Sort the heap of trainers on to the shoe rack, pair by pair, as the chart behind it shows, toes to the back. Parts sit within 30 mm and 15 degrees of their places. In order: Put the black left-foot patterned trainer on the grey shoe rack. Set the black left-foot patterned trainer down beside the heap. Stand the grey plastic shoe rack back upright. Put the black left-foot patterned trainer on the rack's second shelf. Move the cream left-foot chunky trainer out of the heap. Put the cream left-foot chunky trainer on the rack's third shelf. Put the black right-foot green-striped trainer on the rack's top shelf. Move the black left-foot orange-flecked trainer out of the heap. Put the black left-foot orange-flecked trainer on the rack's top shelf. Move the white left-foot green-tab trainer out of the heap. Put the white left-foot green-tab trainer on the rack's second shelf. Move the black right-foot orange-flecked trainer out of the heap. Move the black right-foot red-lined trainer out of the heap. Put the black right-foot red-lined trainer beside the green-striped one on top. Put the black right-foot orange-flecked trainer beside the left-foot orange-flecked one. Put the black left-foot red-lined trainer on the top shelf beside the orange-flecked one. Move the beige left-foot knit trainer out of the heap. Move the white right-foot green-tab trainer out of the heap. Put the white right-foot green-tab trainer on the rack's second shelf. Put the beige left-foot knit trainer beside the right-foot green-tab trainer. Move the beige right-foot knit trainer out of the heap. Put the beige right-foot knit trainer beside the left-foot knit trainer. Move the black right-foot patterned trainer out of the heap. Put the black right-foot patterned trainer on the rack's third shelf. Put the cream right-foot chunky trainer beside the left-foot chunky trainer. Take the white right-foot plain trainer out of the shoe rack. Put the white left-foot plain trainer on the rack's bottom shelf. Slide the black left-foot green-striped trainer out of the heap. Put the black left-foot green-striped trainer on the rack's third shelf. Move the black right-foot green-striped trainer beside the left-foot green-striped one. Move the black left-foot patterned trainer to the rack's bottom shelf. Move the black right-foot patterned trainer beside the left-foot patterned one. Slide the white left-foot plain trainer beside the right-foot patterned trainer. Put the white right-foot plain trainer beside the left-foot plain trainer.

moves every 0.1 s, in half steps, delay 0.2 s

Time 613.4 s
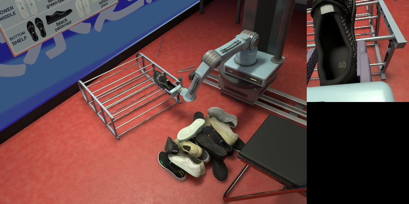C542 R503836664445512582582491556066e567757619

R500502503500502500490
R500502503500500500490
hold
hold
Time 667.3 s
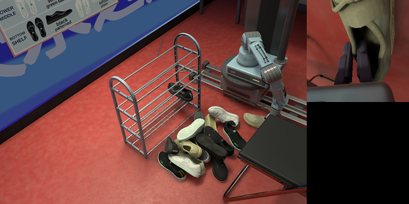C542 R665884588470591472562541567008e648765583

R500500500
hold
R504504504
R507506510
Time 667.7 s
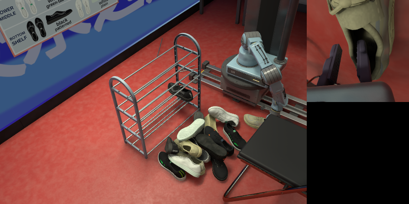C542 R665886588470591472562541567027e648767583

R506504508
hold
hold
R500478500
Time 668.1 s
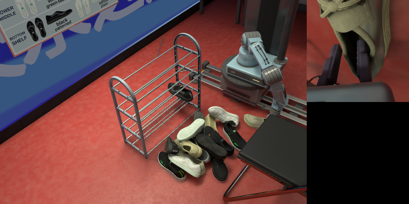C542 R666887589470591472562541567027e649768583

R500454500
R501438499
R501440499500500500511
R501452501501500501500
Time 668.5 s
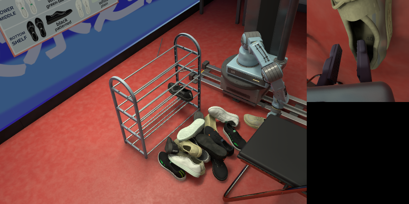C542 R666878589470591472562541567027e648761583

R503472503503500503532
R504488501
R503494500504500501525
R504496501506502503500
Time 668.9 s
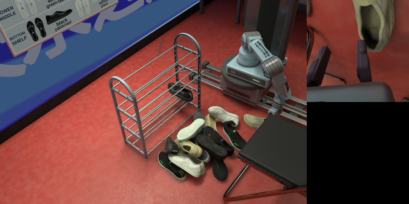C542 R667871589469591473561541567060e649754584

R508498503508502506500
R516498507520504514500
R520498508530508521500
R523498508538510527500
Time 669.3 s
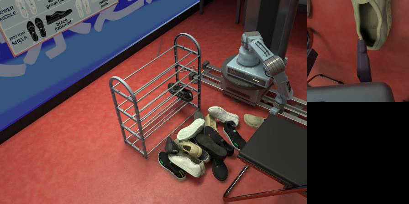C542 R669871590463591481560539570072e652753584

R521500507542512528500e534528500
R518502507547512530500
R511502506548512531500
R508502503550512532500
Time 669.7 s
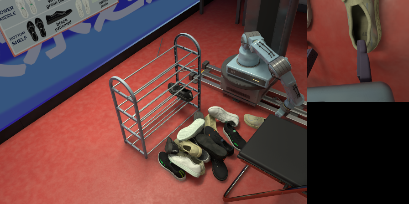C542 R673871592445583512560529575072e660758585

R510502501551512531500
R511502500551512531500
R510502499548510531500e557586520
R510502499545510531500
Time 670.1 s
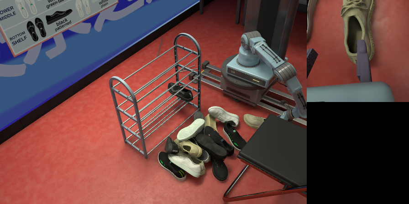C542 R675871592431557545562514577072e672772587

R510504499542510528500
R513504499537508523500
R513506499530506518500
R511504500518504513500
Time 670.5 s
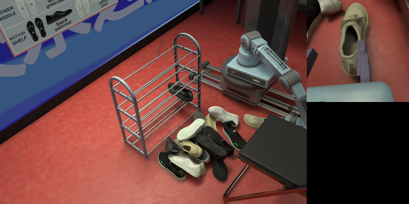C542 R678872592427526563566503575072e685791594

R507502501508502506500
hold
hold
hold
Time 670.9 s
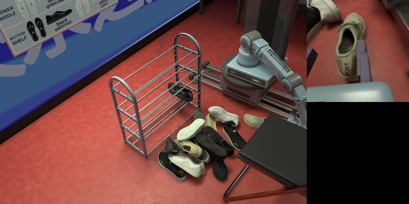C542 R679872592427516566567500574072e689799598

R490518507
R480538517
R475548523
R476546521
R479540518
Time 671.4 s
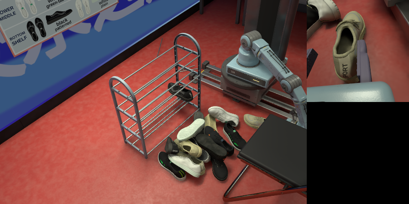C542 R677876594427516566567500574072e688802598

R483532517
R486528514
R486526511500500500492
R489516503
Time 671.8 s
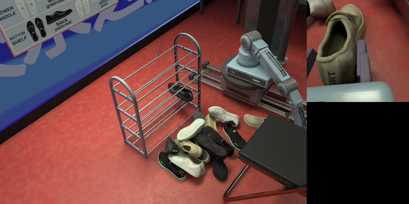C542 R673885598427516566567500574072e685808599

R486512500503502500482
R487506499
R484506499507502501490
R487506501507500501490
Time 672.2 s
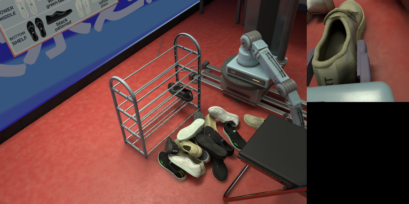C542 R671888598427518566567502574062e684810600

R489504503508500500490
R489488503511502500490
R490466501510502501490
R496444501508504503490
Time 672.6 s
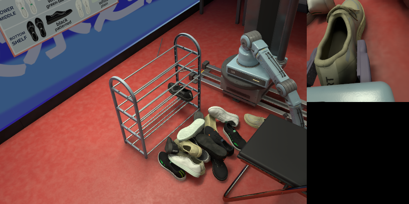C542 R671887597426519565566503575057e683808599

R504432499507502504490e497440477
R506436497507500504490
R503448497504500504490
R501470499
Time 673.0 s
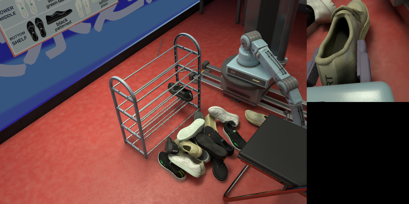C542 R670876597427514567567500574054e683796594

hold
hold
hold
R479486496
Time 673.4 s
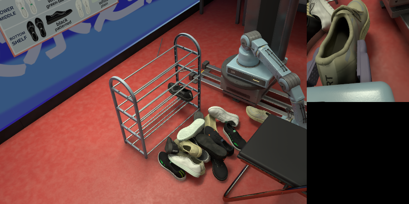C542 R670871597427513567567500574054e683793593

R456472490
R429456483500500503500
R411446479
R400436476500498503500
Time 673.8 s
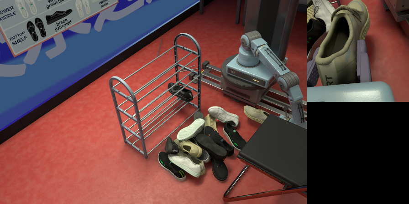C542 R664867596427513567567500574054e680789591

R398436478e431432476
R394436476501498504500
R394436476
R395434475
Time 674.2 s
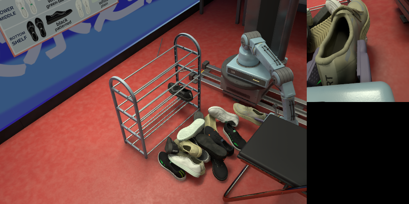C542 R639852590426512566566501575054e663771584

R395436475500498503500
R397436476
R397436476500498503500
R397436476e446450506
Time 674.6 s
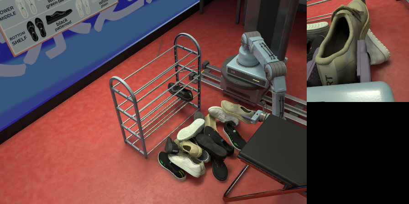C542 R616838585425511565566502575054e651758584

R397436476501498504500e445458507
R394436476e451460510
R395436475500498503500
R395436475
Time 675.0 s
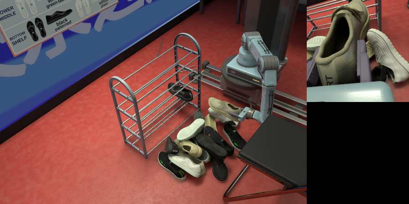C542 R594825580424510564565503576054e639748585

R395436475500498503500
R395436478
R397436476500498503500
R394436476500498503500
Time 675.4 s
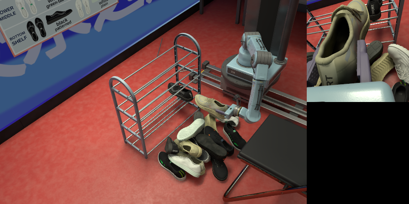C542 R574813576423509564564504577054e632743587

R395436475500498503500
R398438475500498503500e448498513
R404442478501498504500
R422452482
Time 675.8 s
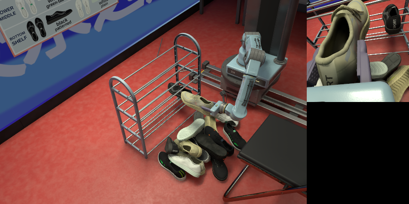C542 R548797570423509563563505577054e619739591

R445466485500498503500
R472482492
hold
hold
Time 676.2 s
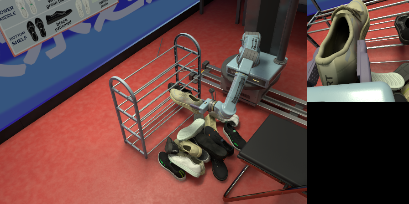C542 R535790567422508562563506578054e613741592

hold
hold
R484498516
R466498534
R448498550
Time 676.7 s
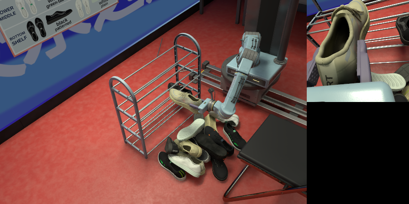C542 R534790568422508562562506578054e613740592

R441502557
R438502562
R439500561
R439500561e453484530
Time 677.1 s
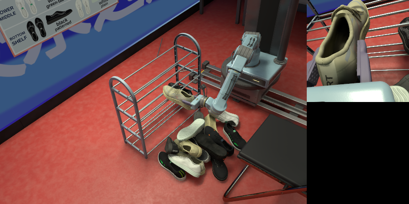C542 R524790578422508562562506578053e607737595

R438500562
R436500561
R438500560
R439500561
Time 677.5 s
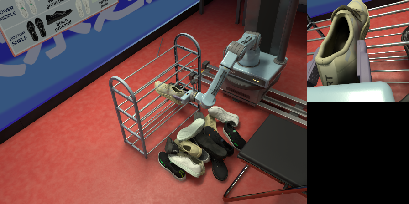C542 R509790593422508562562506578053e595734603

R441500560
R451502550
R463506537500500500500
R479516521499500499500
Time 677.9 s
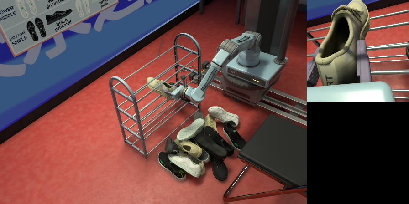C542 R496791606422508562563506578053e587733608

R492524509497500497516
R499518499
R501506499
R501504499500500500500
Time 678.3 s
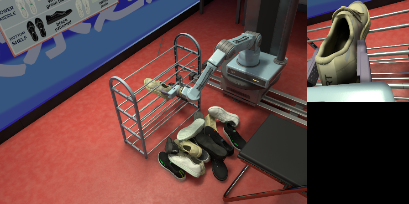C542 R493794608422510562563506578058e585735610

hold
R501502501
R504502504
hold
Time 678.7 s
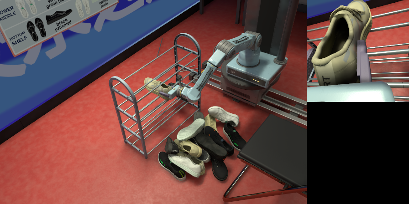C542 R494795609422510562563506578070e585735610

hold
hold
R518498487e506492500
R538496470e521492487
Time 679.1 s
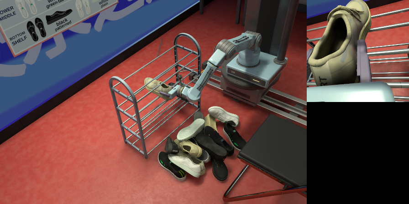C542 R494795609422510562563506578070e585735610

R555494456e535490479
R565498452499500499500
R576516457494504494500
R585540466490508490500
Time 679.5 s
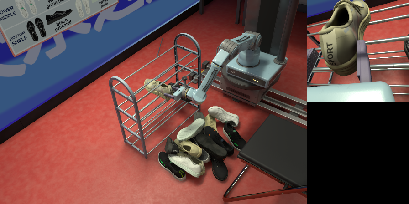C542 R505794601422511562563506578070e591732606

R592560473484510487500
R595570476482512484500
R595574479482512484500
R598576479482512484500e508510491
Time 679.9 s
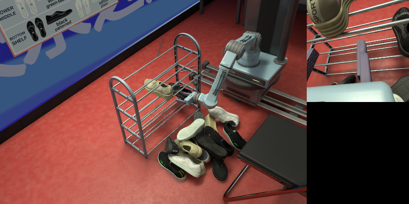C542 R522803595427522564567508574070e596732603

R598576479480512483500
R595574479480512483500
R596574477480512483500
R598574479480512483500
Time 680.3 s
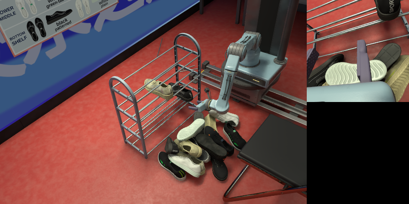C542 R545822589437542566575510565070e600735600

R599576477480512483500
R598574476482512484500
R598574476482512484500e499534490
R598576476482512482500
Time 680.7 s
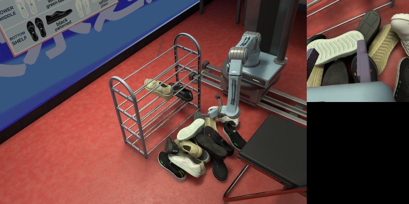C542 R566838584449558564581509557070e602741597

R596574477482512482500
R598574476480512483500
R598574476479512484500
R596572477480512483500
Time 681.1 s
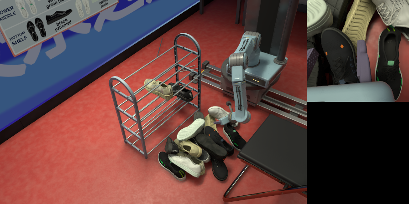C542 R585852580461570559586506550070e602747595

R593570477482510484500e503550492
R589566479482510484500
R572554481484508487500
R551538486490506490500
